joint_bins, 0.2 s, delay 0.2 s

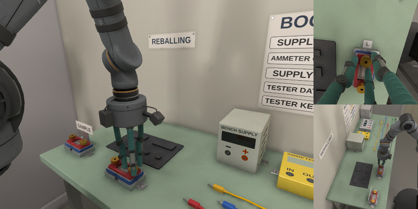R joints 54 -68 34 124 -6 25 -133, 453 -51 58, 0 0 -100, -64 -77 0, 34. Torso joints 811. Base. Camera 146 -393 384, 74 59 -31, 61 -79 -4

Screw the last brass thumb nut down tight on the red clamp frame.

130 125 128 127 127 129 162 40 128 128 128 128
